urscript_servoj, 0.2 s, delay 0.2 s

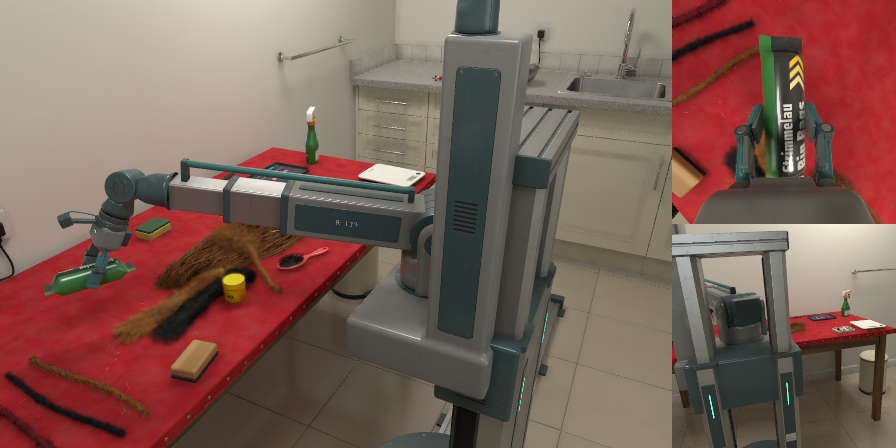R joints -23 96 101 101 14 -70 -43, 731 341 905, 32 38 -87, 88 -46 12, 49. Torso joints 540. Base. Camera -274 998 1539, 44 -78 -44, -88 -48 -2
servoj([-0.3962, 1.6804, 0.101, 0.101, 0.2434, -1.2161, -0.7508])
rq_move(124)
set_torso([0.540])
set_base([0.000, 0.000, 0.0000])

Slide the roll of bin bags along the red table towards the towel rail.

servoj([-0.3958, 1.6815, 0.101, 0.101, 0.2439, -1.2166, -0.7510])
rq_move(149)
set_base([0.000, -0.084, -0.0001])
